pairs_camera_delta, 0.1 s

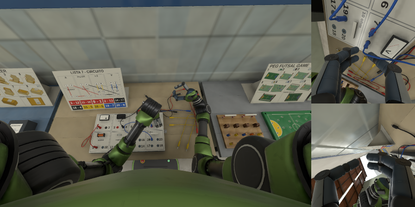R 118 -92 780, -91 -35 20, -20 82 54, 15, tips 0 -17 130, 12 15 131, -12 16 131. L 15 118 757, 23 66 72, -25 -68 69, 19, tips 0 19 146, 12 -18 147, -12 -17 146. Base. Head 0 62. Camera 825, 0 -47 -88

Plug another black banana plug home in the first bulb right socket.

R: position x=+5 y=+1 z=+14 rotation rx=-4.0 ry=+6.6 rz=-2.4 grip=-1 thumb thumb_x=+0 thumb_y=+0 thumb_z=+0 index index_x=+0 index_y=+0 index_z=+0 middle middle_x=+0 middle_y=+0 middle_z=+0 | L: position x=+10 y=-13 z=-11 rotation rx=+0.0 ry=+1.2 rz=-4.1 grip=+3 thumb thumb_x=+0 thumb_y=+2 thumb_z=+0 index index_x=+0 index_y=-2 index_z=+0 middle middle_x=+0 middle_y=-3 middle_z=+0 | base forward=+0 left=+0 turn_left=+0.0
